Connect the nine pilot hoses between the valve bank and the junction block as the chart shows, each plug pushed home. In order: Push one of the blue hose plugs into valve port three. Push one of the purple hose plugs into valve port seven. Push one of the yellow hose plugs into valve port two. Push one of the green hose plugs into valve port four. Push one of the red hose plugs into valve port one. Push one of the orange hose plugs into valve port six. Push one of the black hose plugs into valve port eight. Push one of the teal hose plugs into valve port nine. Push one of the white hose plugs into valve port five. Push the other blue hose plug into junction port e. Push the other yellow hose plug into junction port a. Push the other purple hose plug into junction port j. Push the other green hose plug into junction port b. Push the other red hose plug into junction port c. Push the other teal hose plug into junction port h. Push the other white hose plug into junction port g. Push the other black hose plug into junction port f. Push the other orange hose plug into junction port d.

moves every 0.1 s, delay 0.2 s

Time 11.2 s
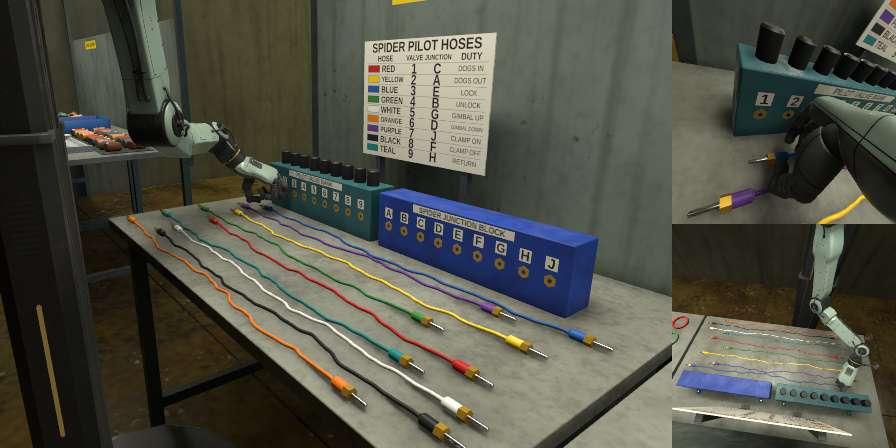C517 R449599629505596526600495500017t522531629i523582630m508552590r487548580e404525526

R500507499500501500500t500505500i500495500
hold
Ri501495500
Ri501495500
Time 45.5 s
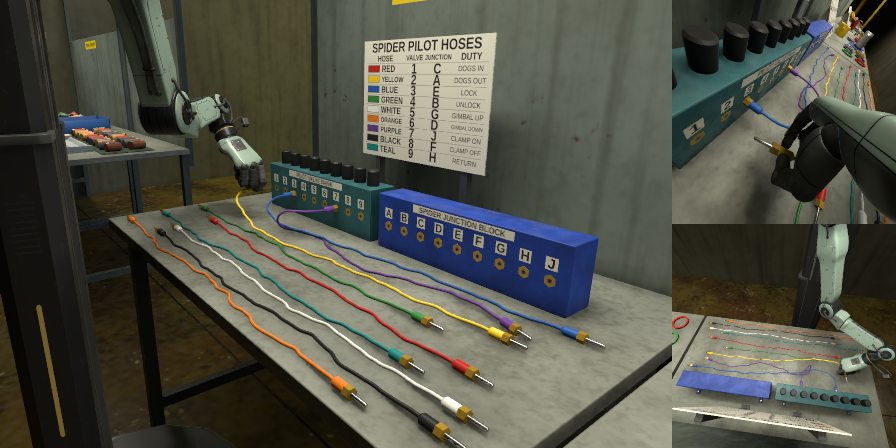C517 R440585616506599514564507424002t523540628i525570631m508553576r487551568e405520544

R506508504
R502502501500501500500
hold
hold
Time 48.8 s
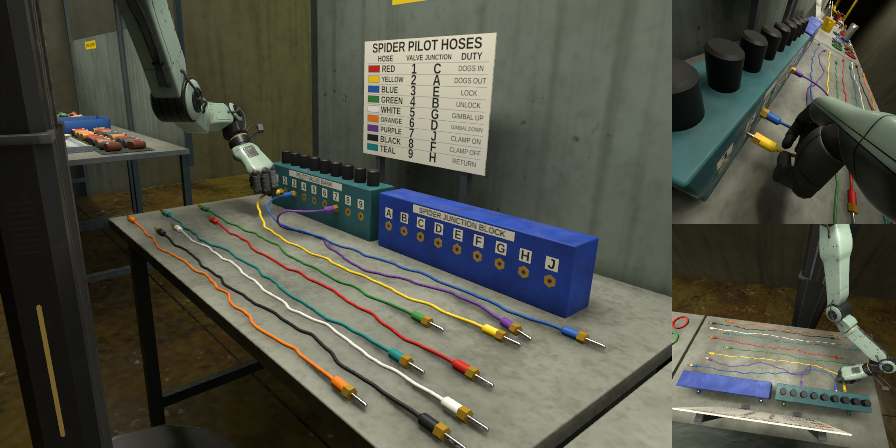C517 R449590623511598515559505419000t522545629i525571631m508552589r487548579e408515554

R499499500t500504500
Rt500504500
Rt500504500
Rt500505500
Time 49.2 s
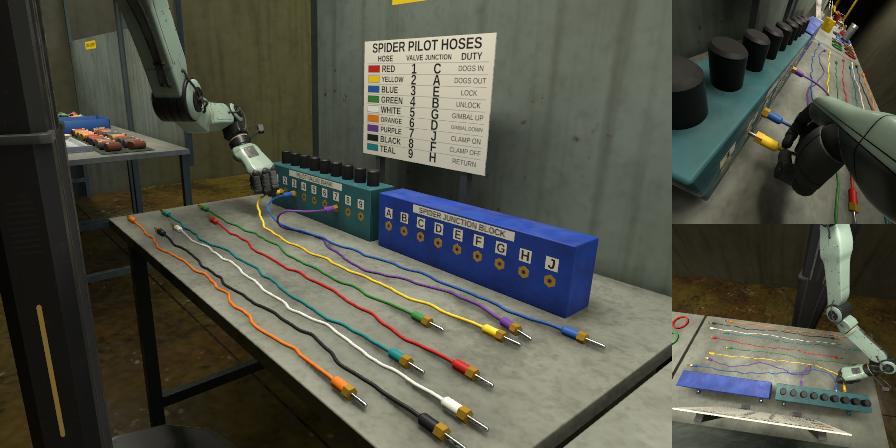C517 R449589623511598515559505419000t522549629i525571631m508552589r487548579e408515554

Rt501503497i500495498
R501500501t502510493i502488494m500500497r500500497
R502500502t503517488i503482490m500499496r500500496
R505500505t504519487i504481489m500500496
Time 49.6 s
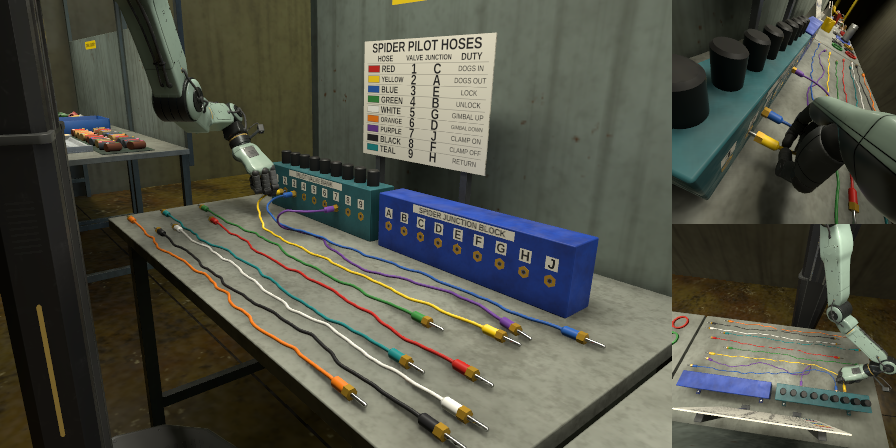C517 R449590624511598515559505419000t522550629i524570631m508552589r487548579e408515555

R509500508m500500496r500500497
R513499511m500500496r500500497
R515499512m500500496r500500497
R516499513m500500496r500501497
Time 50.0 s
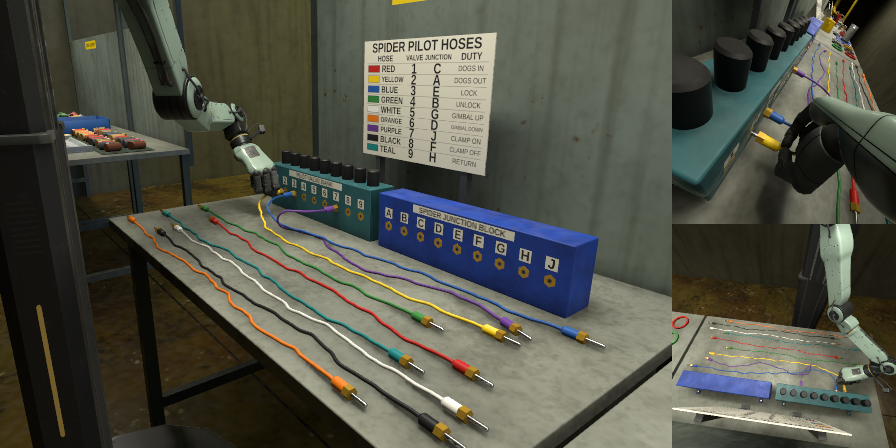C517 R450590625511598514559505419000t522551629i524569631m508552583r487548574e410513557

R515499513m500500496r500501497
R512499511r500501497
Rm500501498r500501497
R511499509t506518488m500501498r500501498
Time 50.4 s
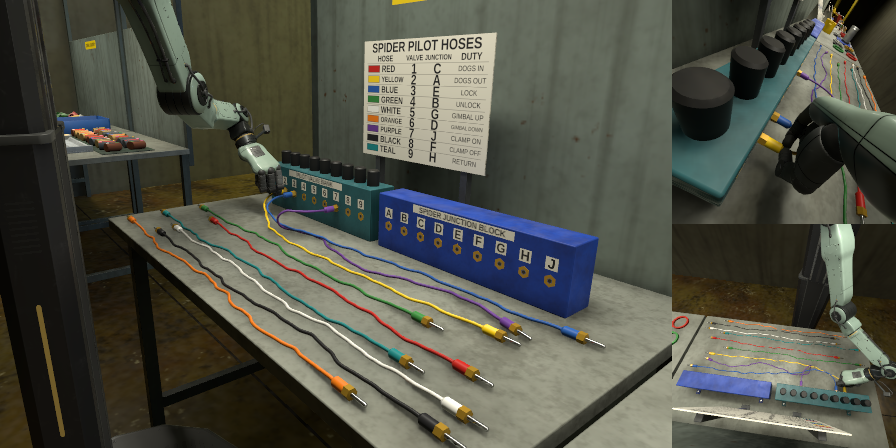C517 R453590627511598514559505419000t519551629i524569631m508552578r487549570e411511560

Rm500502498r500502499
hold
R509499508i504483490
R504499505t506510493i503488493m500499503r500499502
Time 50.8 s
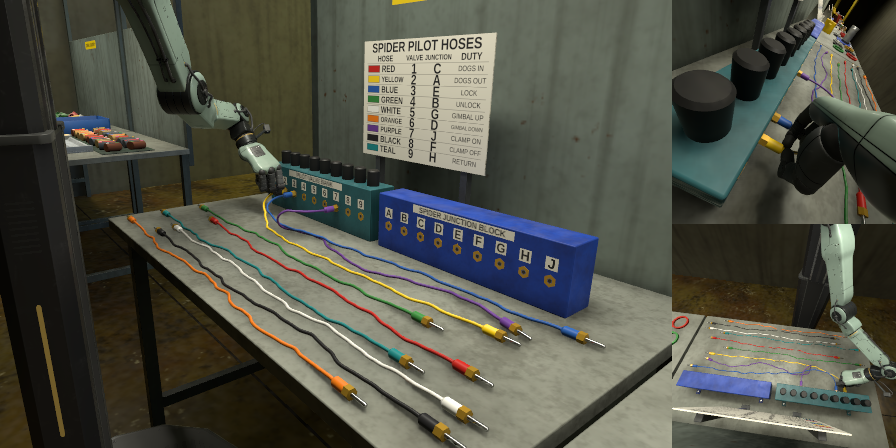C517 R453590627511598514559505419000t519551629i524569631m508554576r487552568e411511560

R499499501t504496498i500499498m500498509r500499506
R499500500t504485501i499507499m500499508r500496509
R500499501t503484502i498510501m500499509r500497508
R499498500t502488501m500500503r500499506
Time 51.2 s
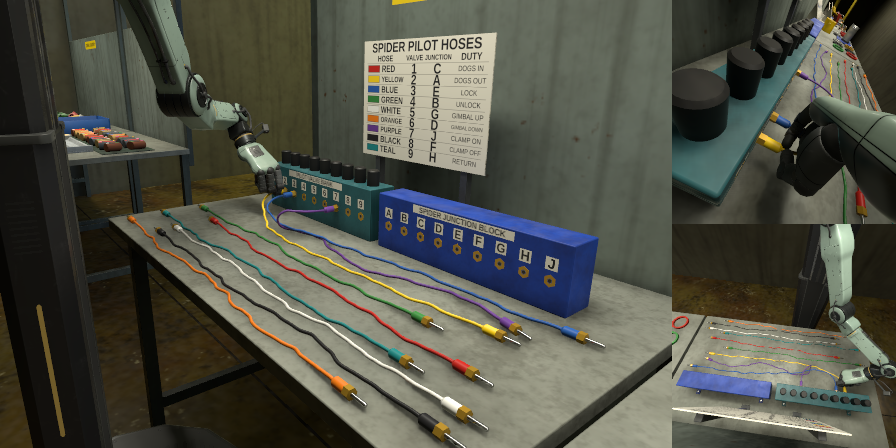C517 R453590626511598515559505419000t521546628i524570629m508552583r487549574e410513558

R498495499t500496500i499503501m499500504
R498491499
R498487499i500499500
R496482497500497500500t500501500
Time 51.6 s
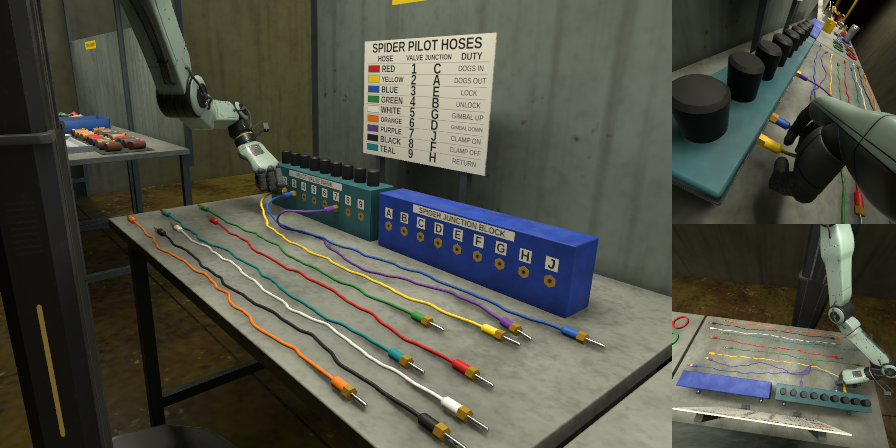C517 R452587626511598515559506419011t522535629i523578631m508552589r487548580e410513557

R491479495500493500500
R485482495500488501500
R481488495500485502500
R480495497500483503500
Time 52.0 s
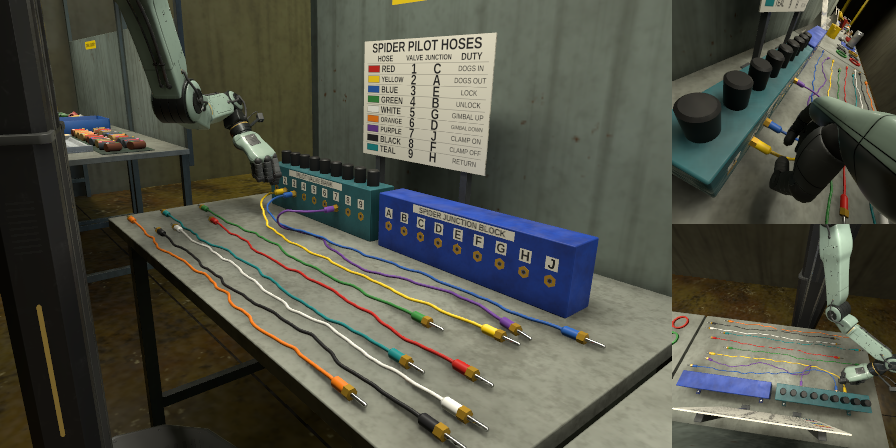C517 R448579625509598516567506426010t522535629i523578631m508552589r487548580e407517551

R481500499500483503500
R480502500500483503500
R480502499500483502500
R480503499500482502500
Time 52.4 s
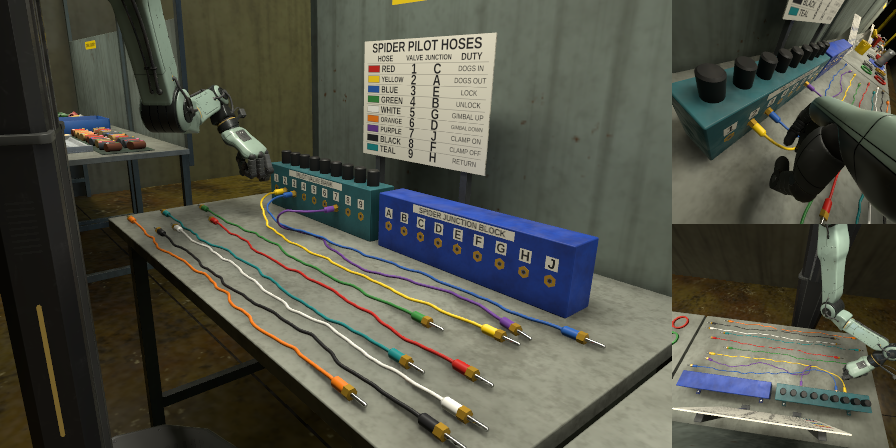C517 R439578624500599517583509446010t522535629i523578631m508552589r487548580e404521542

R481503500501482502500
R481502500501483501500
R480502500500483501500
R480502500500483500500
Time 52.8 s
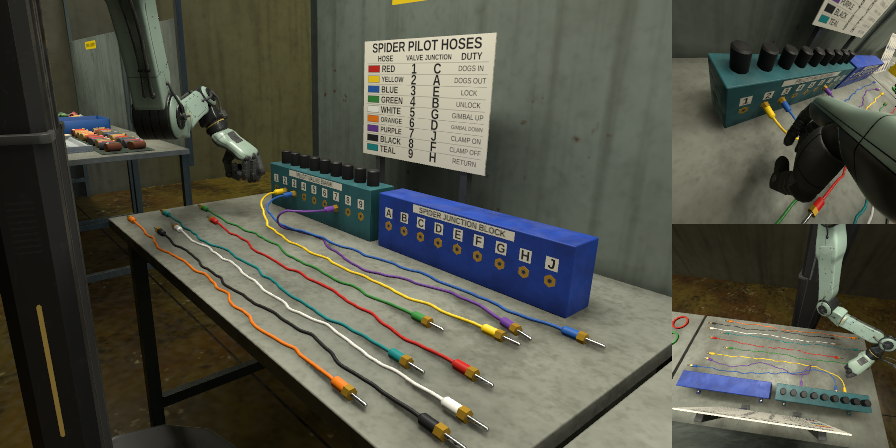C517 R429579624493598516596511473010t522535629i523578631m508552589r487548580e402523534

R480503500501483500500
R480503500501483500500
R480502500501483500500
R480502500501483500500
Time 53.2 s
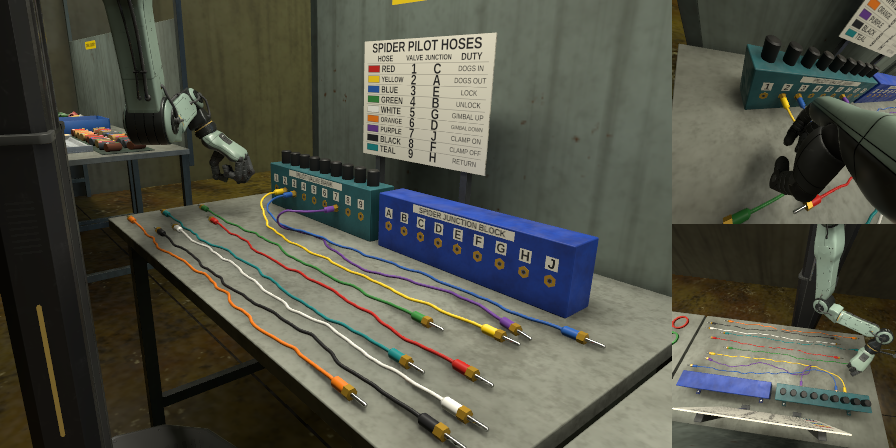C517 R421580625490598514599511496010t522535629i523578631m508552589r487548580e400525527

R480502499500483499500
R480502499500483499500
R480503500501483499500
R479503500501483498500
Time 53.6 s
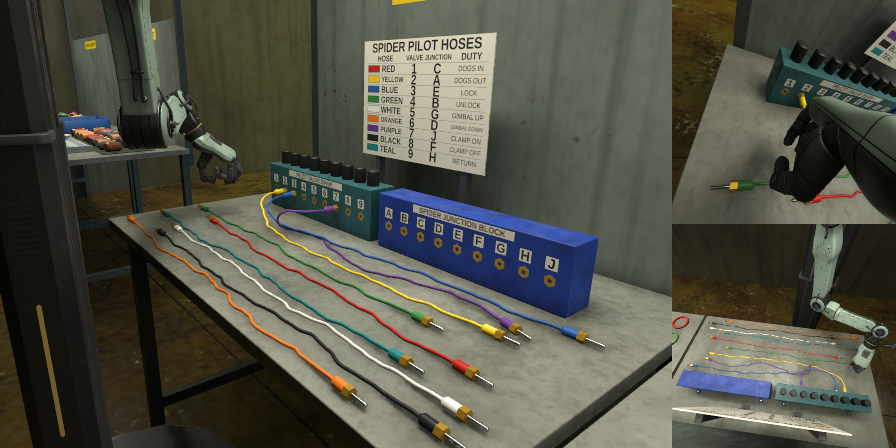C517 R412581624488599511597510522010t522535629i523578631m508552589r487548580e399526522

R480504500501483498500
R482509501502482499500
R485515500501483499500
R490519499501487499500
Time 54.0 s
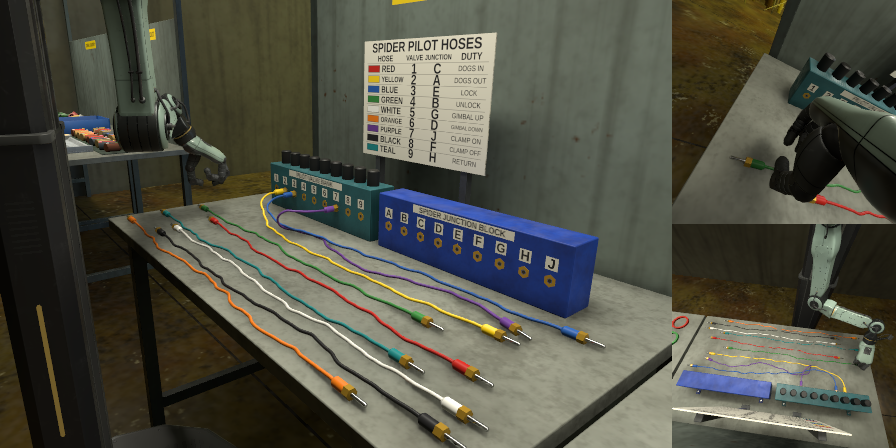C517 R403584625488599510588506547010t522535629i523578631m508552589r487548580e399527516

R496521499501491500500
R499514499
hold
R500500500500500500500
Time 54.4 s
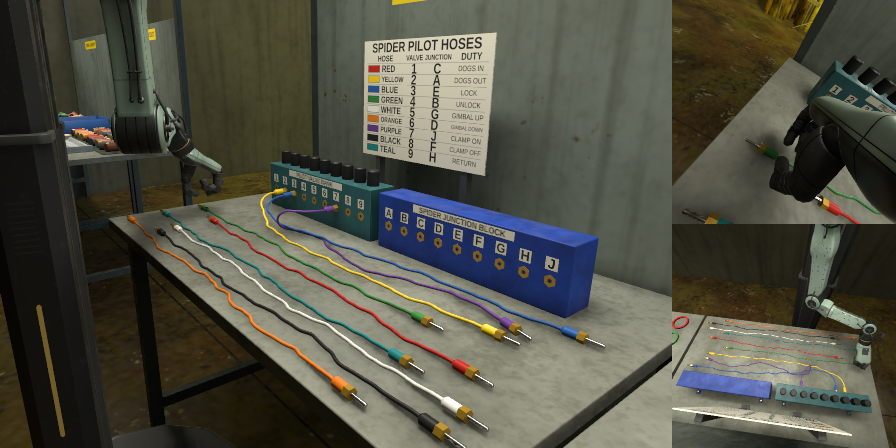C517 R400591624488599508580505559010t522535629i523578631m508552589r487548580e400527514

hold
R500501501
R500507505
R500513509
R500518510
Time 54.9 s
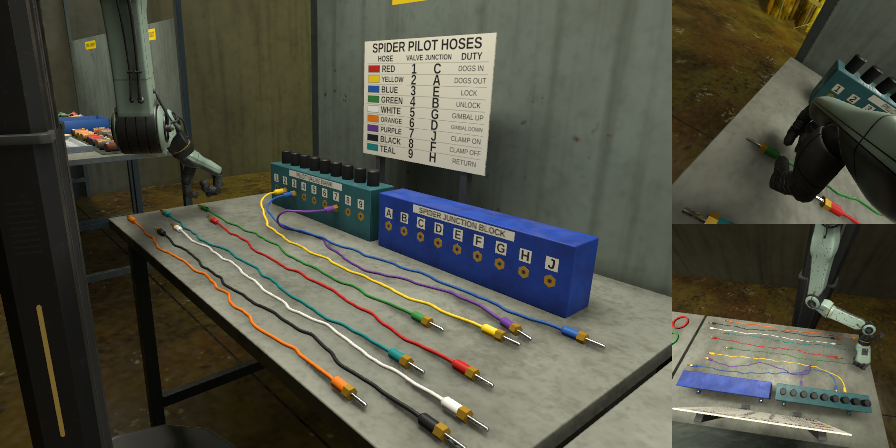C517 R400593625488599508580505559010t522535629i523578631m508552589r487548580e400527515

R501520508
R501518504
R500514501t500501500i500498500
R500507500t500504500i501494500
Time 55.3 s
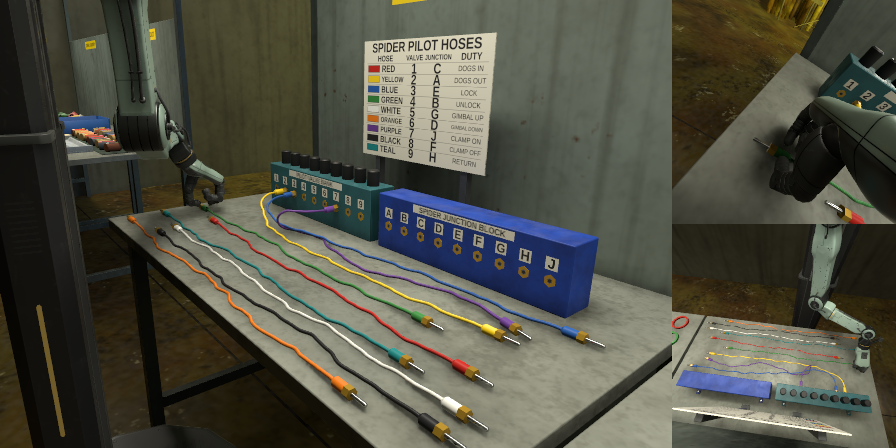C517 R400602629488599508580505559010t522535629i523578631m508552589r487548580e399527519

hold
R500499500500501500500i501494500
Rt500497499i500499499
R500500500t500501498i500496498m500500499r500500499
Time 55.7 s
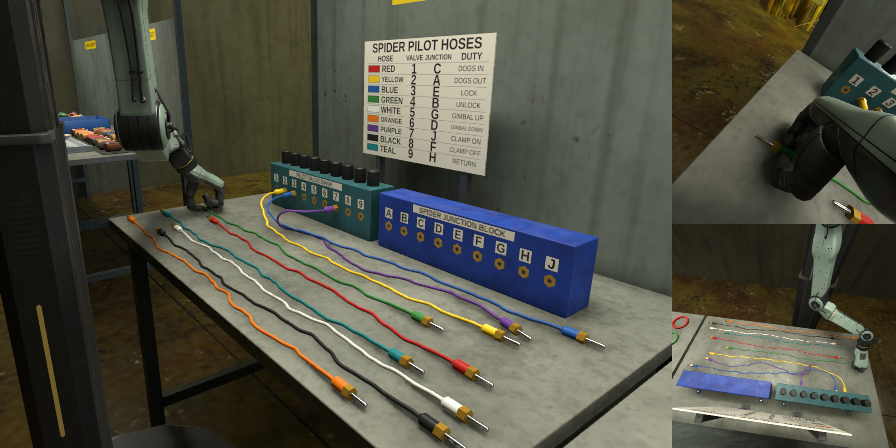C517 R400603629488599508581505559005t522538629i524573632m508552589r487548580e399527520

Rt501506497i501494496m501500496r500500496
Rt501509497i502491496
Rm500500496r500500496
Rt500505498i500495498m500500496r500500497
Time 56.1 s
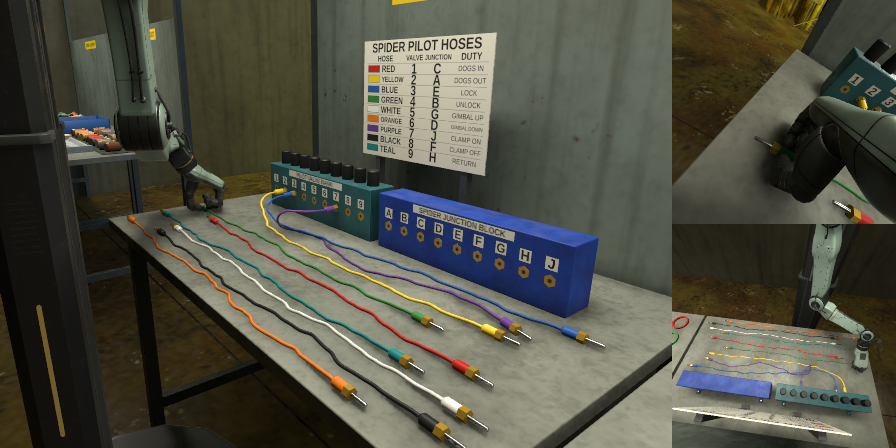C517 R400603629488599508581505559003t523539628i525569629m508552585r487549576e399527520

Rt500506498i500494498m500500496r500500497
Rt501507497m500500496r500501497
R500499499t501508497i501492497m500500497r500501497
R500498499
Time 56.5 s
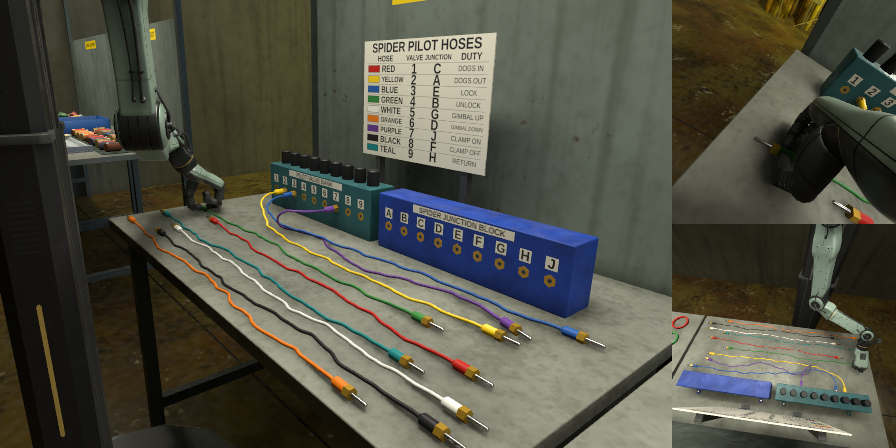C517 R400602629488599508581505559002t522539628i524569630m508552581r487549573e399527520

R500494500t501510496i502491496m500501498r500501497
R500489500
R500482500i502490495m500501498r500501498
R500478500500499500500
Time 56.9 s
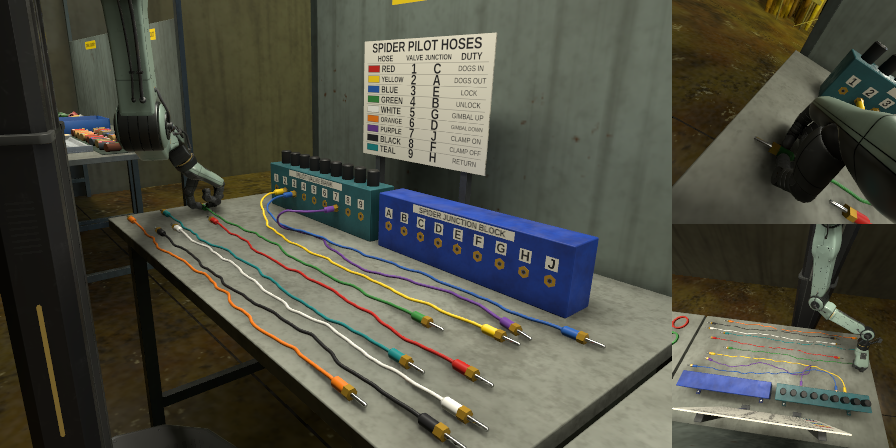C517 R400600629488599508581505559002t523540628i525569631m508553578r487550569e399527519

R500485500
R500495500
Rm500501499r500501499
hold
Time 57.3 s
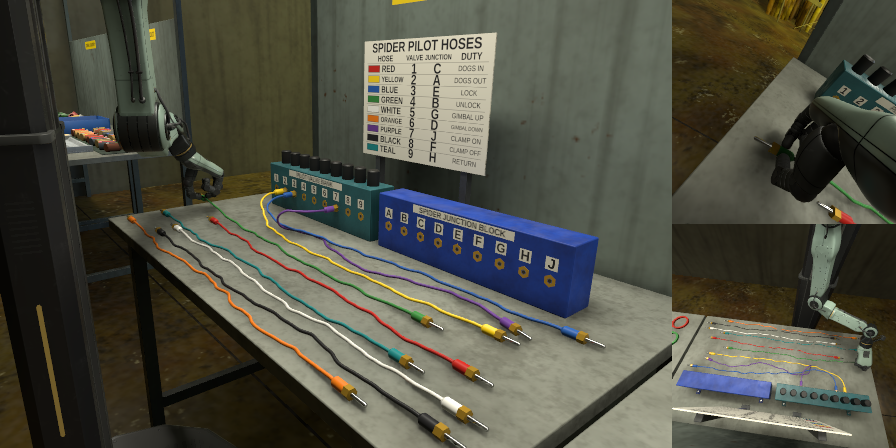C517 R400594629488599508580505559003t523540628i525569631m508554576r487551568e399527518

hold
R501491500500503501500
R502478499500506501500
R508475496500510502500
R515480492500514504500
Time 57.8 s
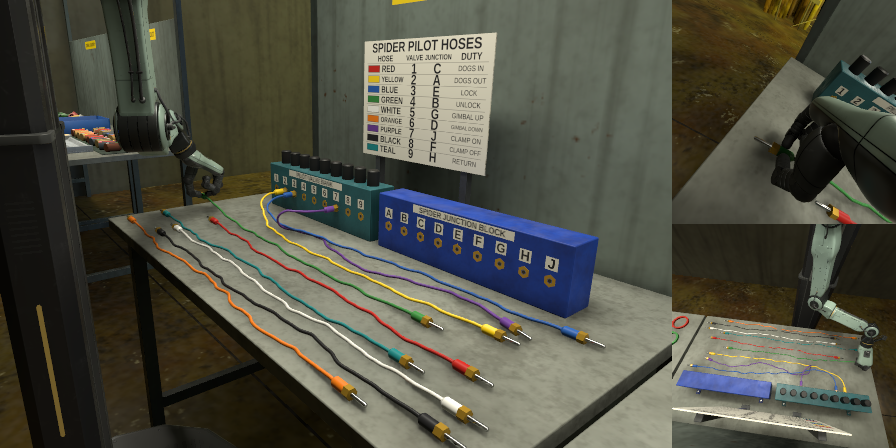C517 R401589629487599509583506556003t523540628i525569631m508554576r487552567e399527518

R520488488499517505500
R523494486499517505500
R524498486500517504500
R523499486500517504500
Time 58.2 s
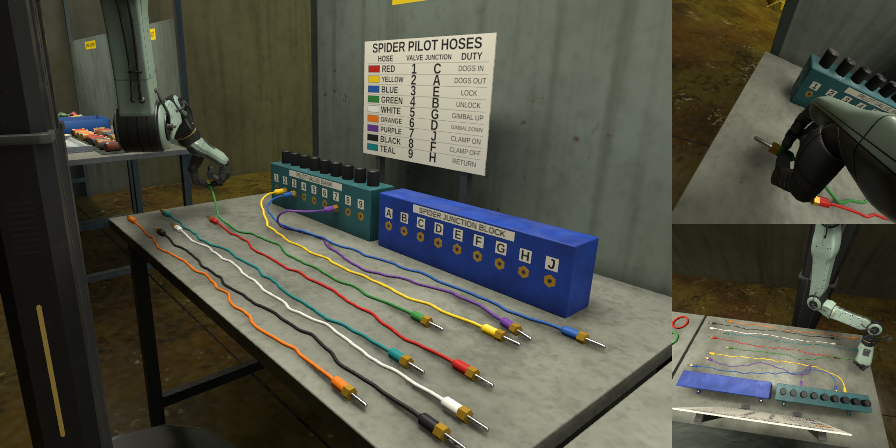C517 R408583624483598512593512535003t523540628i525569631m508554576r487552567e400527516

R522499486499517504500
R523498486499517504500
R524498486500517504500
R523499485500517503500
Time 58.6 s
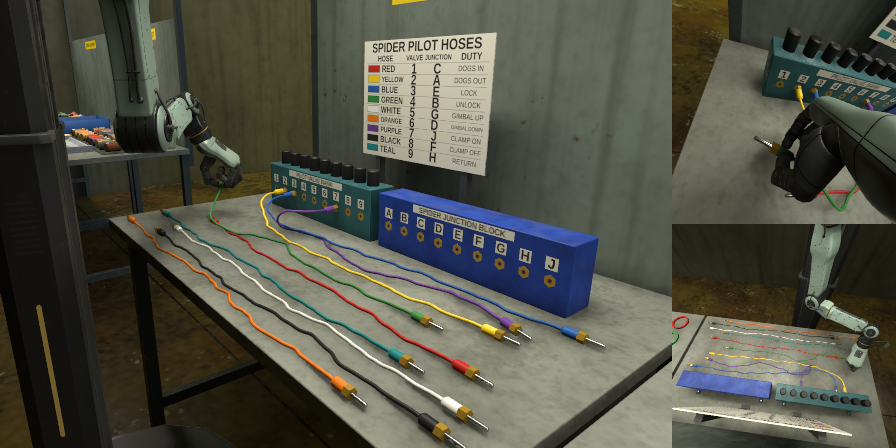C517 R420582617480596518598520506003t523540628i525569631m508554576r487552567e401527515

R522499485499517503500
R523498486499517503500
R523498486500517503500
R523498486500517503500
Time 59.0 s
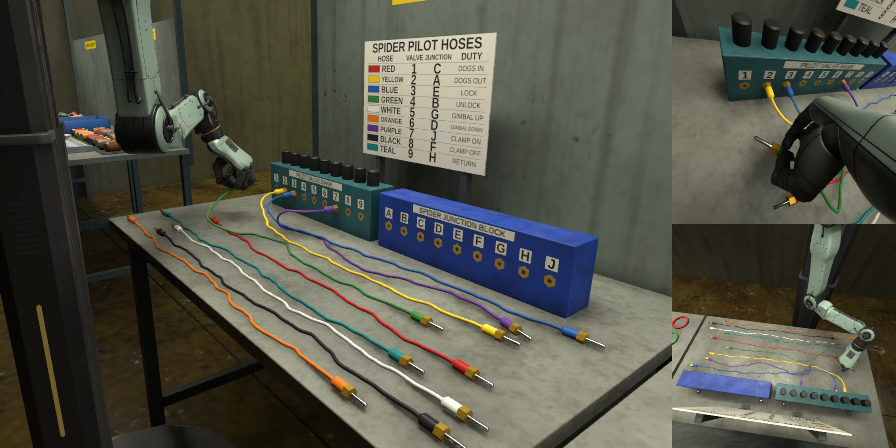C517 R429582611480595523596524484003t523540628i525569631m508554576r487552567e402527514

R523498486499517503500
R523498486499517502500
R522499485499517502500
R522499486500517502500
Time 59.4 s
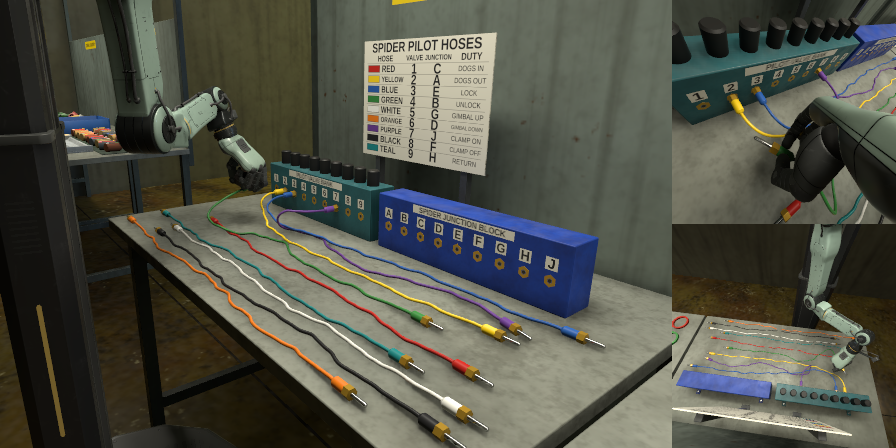C517 R439581605482594528587529459003t523540628i525569631m508554576r487552567e403527514

R523498486500517502500
R523498486499518502500
R523504489499518502500
R522512492499517503500
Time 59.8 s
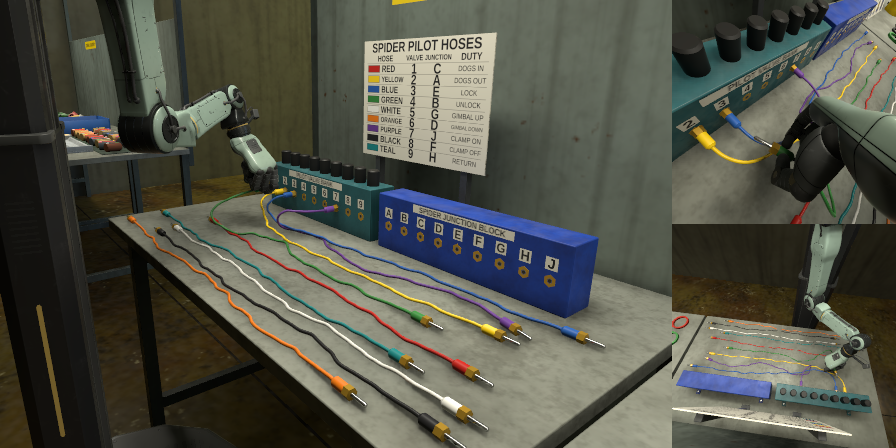C517 R449580599486594532572532438003t523540628i525569631m508554576r487552567e404527515

R518517497500514502500
R514519502500510501500
R508514503500506501500
hold
